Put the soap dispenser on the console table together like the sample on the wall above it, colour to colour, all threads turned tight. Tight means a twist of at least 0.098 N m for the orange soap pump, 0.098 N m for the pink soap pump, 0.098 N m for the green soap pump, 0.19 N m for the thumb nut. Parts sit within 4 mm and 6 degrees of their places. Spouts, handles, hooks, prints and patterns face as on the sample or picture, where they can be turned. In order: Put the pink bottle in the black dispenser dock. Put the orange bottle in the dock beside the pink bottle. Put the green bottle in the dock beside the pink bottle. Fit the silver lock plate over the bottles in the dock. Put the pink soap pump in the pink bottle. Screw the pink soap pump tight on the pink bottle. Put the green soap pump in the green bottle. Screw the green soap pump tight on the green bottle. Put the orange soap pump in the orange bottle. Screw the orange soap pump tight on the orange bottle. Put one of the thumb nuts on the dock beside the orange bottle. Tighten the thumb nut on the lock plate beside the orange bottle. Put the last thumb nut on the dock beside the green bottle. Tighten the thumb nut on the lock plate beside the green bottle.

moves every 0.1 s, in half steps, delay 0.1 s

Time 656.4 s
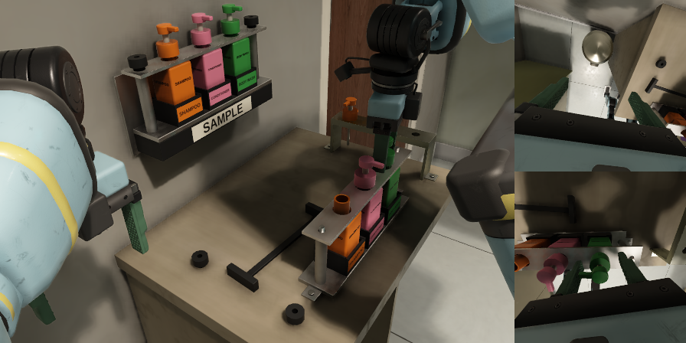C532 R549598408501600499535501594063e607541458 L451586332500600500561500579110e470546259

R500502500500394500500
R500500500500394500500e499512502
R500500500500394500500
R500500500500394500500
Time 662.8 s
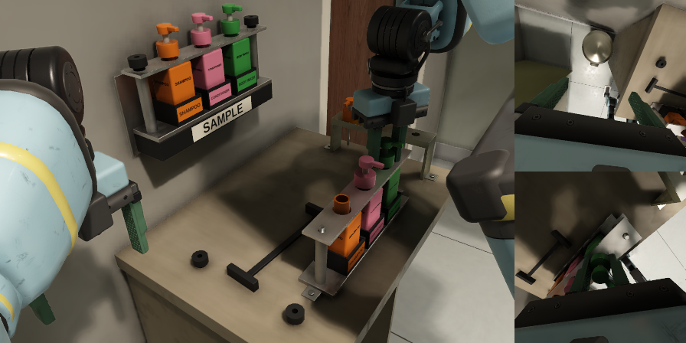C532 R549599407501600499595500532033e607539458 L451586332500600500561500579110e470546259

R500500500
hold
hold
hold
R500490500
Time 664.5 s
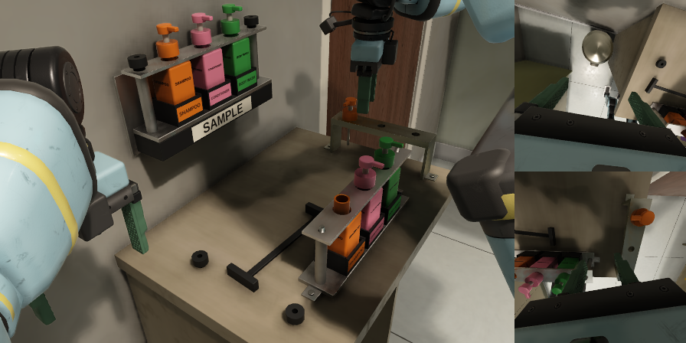C532 R547587442500600499532501595049e620544461 L451586332500600500561500579110e470546259

R492506588500428500500
R495508575500440500500e502508501
R495512559502452501500e498502500
R496516534502470501500
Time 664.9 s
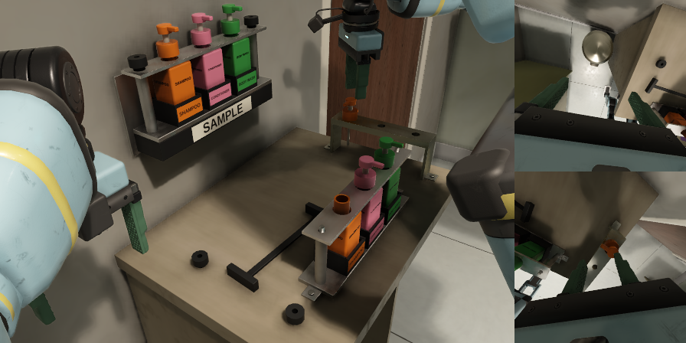C532 R546589461501600499480502598049e621547462 L451586332500600500561500579110e470546259

R499518513
R501512504500496500500
R500504500
hold
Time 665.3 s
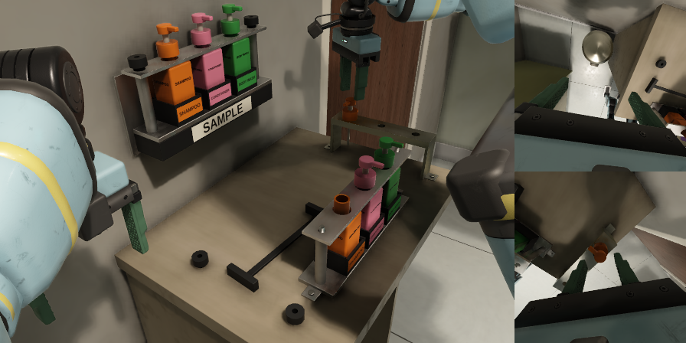C532 R546592466500600499467501594049e621548462 L451586332500600500561500579110e470546259

hold
R498508500
R498518500500502500500
R498530499
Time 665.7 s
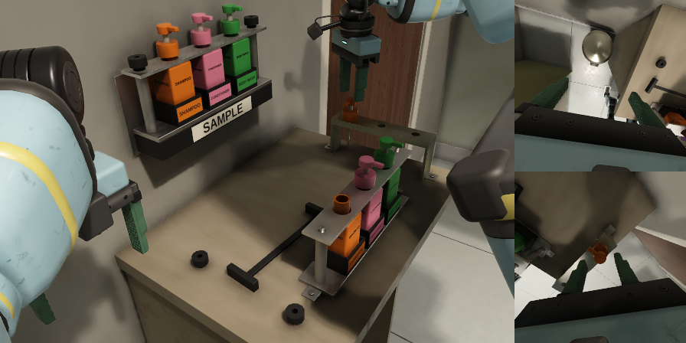C532 R545593466500600499467501594049e621548462 L451586332500600500561500579110e470546259

R500536498
R500540500
R500538502
R500530500
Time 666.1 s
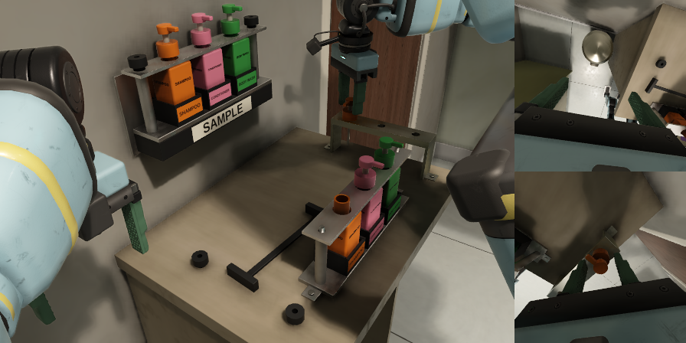C532 R545601465500600499467501595049e621551462 L451586332500600500561500579110e470546259

R500520500
R500512500
hold
hold
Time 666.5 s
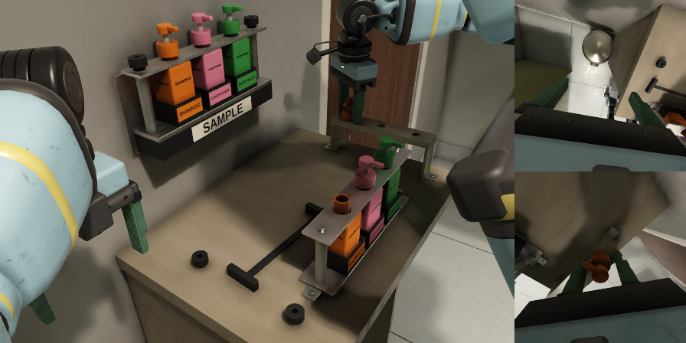C532 R545605465500600499467501595049e622553463 L451586332500600500561500579110e470546259

R500500500500500500480
hold
hold
R500500500500500500493
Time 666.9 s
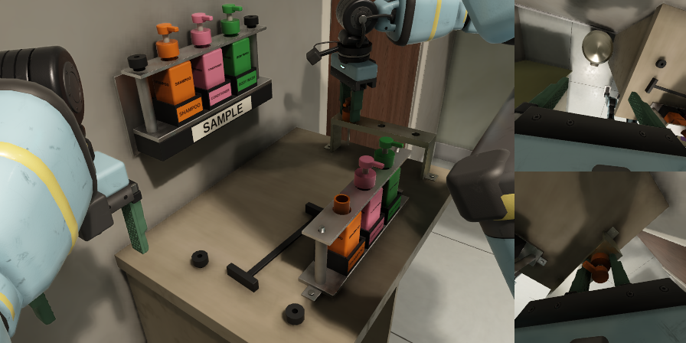C532 R545605465500600499468501595033e622554463 L451586332500600500561500579110e470546259

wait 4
R500488500
R500474500
R500450500
R500430498
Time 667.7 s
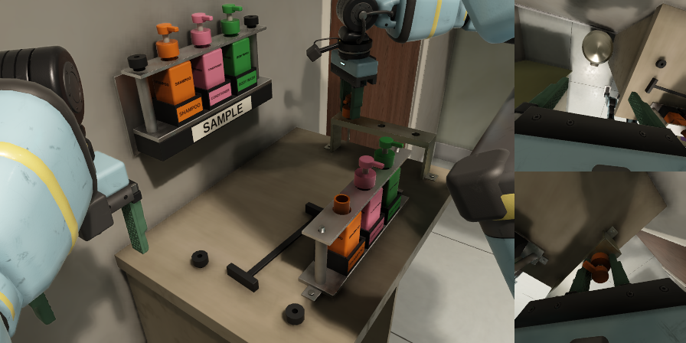C532 R545603465500600499468501595032e622553462 L451586332500600500561500579110e470546259

R498414492e492462494
R497412480e486456491
R490438447
R482470416
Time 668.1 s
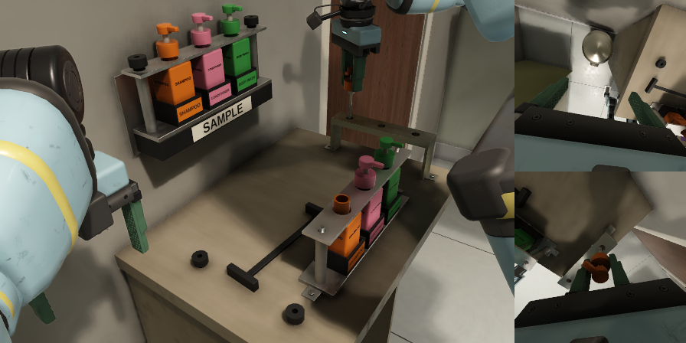C532 R545585463500600499467501595032e620545461 L451586332500600500561500579110e470546259

R478484400500498500500
R478488400
R478488400
R478490400e456478486
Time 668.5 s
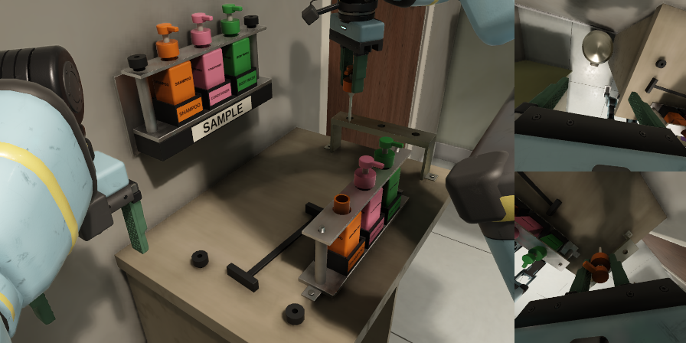C532 R540580444500600500467500594032e613542460 L451586332500600500561500579110e470546259

R478490400500498500500e452470480
R478488400
R478488400
R478488400498498500500
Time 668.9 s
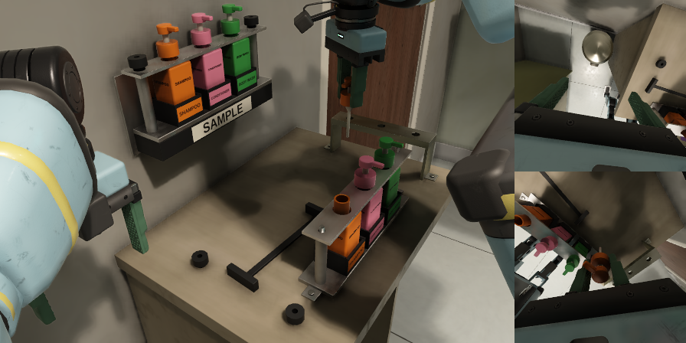C532 R535577422500600500466500594032e603536456 L451586332500600499561500579110e470546259

R478488400
R481488402e441470458
R481488402500498500500
R479488402
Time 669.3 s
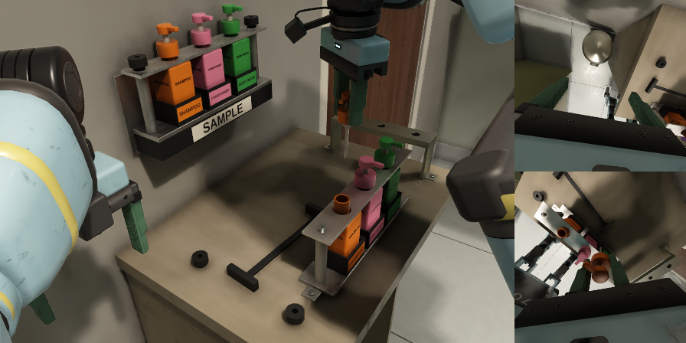C532 R531575400500600500465500594032e589531448 L451586332500600499561500579110e470546259

R481492410
R484498426
R489510453
R495518481
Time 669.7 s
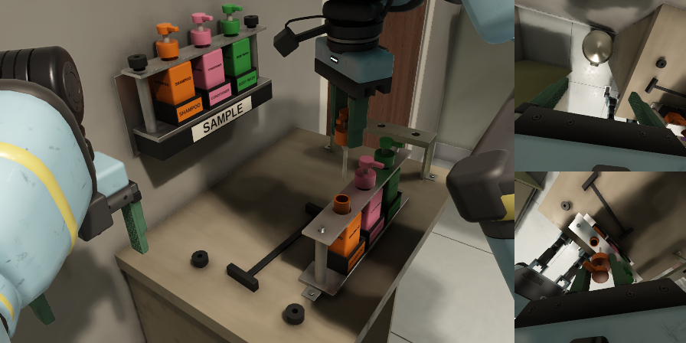C532 R526573381500600500464500593032e577526437 L451586332500600500561500579110e470546259

R499514496
hold
hold
hold
R500508502500498500500
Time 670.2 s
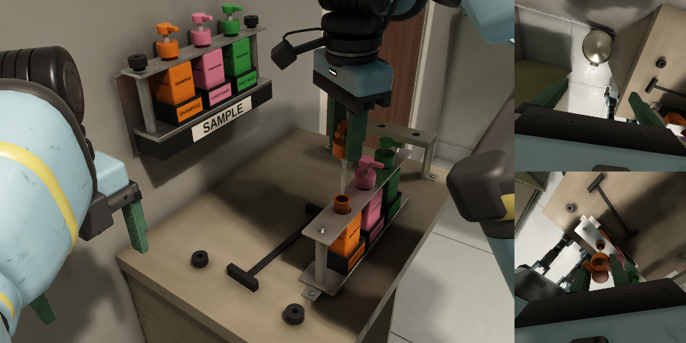C532 R526576378500600500464500593032e575527436 L451586332500600500561500579110e470546259

R500518502
R500532502500498500500
R500540500
R498546500e495516505
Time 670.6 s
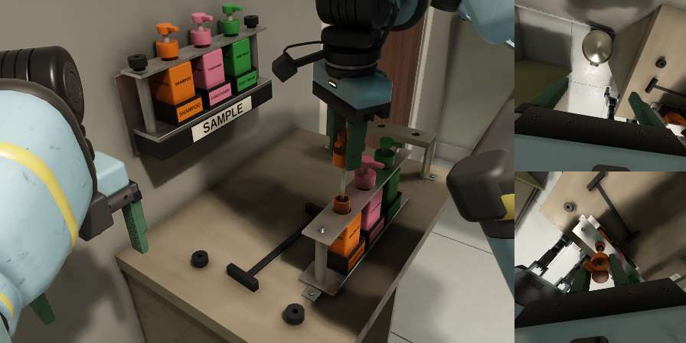C532 R526581378500600500463500593032e575529437 L451586332500600500561500579110e470546259

R500544500
R500534500
R500524500
hold
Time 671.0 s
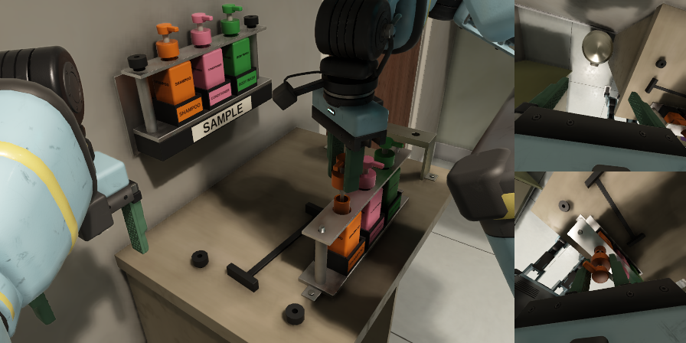C532 R526589378500600500463500593032e574533438 L451586332500600500561500579110e470546259

R500502500
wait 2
R500508500
R500518498500502498500
R500522498
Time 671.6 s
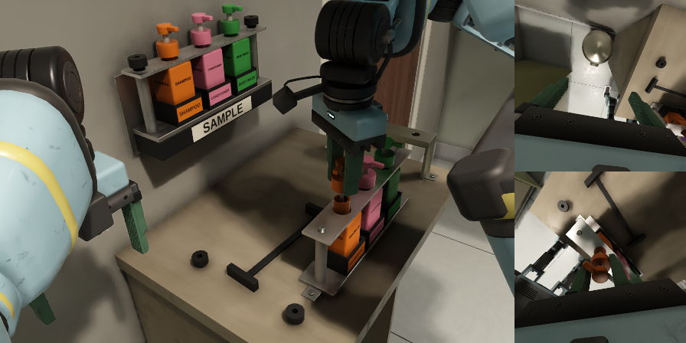C532 R526591378500600500463500593032e573534438 L451586332500600500561500579110e470546259

R500522500
R500520502
R500518502
R500516500
